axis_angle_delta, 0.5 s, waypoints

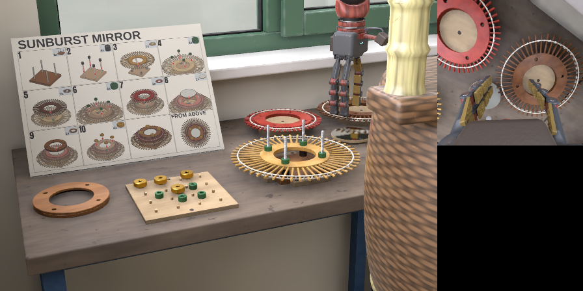R 681 -87 60, 0 0 -100, 63 -78 0, 84. Camera -647 569 474, 92 -23 -33, -25 -97 -3

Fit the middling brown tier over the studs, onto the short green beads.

position: -0.3 0.0 -2.4
